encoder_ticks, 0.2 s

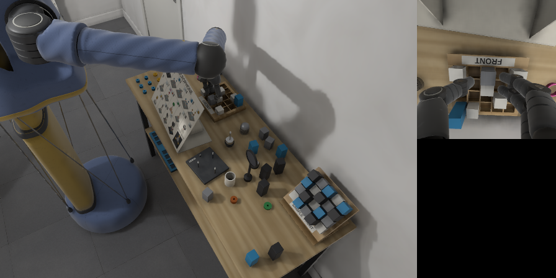R joints 85 30 -112 95 -65 -7 59, 753 -142 98, 1 0 -100, -9 100 0, 50, tips 0 -37 176, 15 36 178, -15 36 178. Torso joints 889. Base. Camera 246 -1256 1296, 24 56 -79, 92 -40 0
3017,2391,769,3129,1306,1970,2719,50,0,-37,176,15,36,178,-15,36,178,889,0,0,2048

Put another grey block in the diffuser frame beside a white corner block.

3029,2424,783,3123,1289,1991,2752,51,0,-38,176,15,36,178,-15,36,178,891,0,0,2048
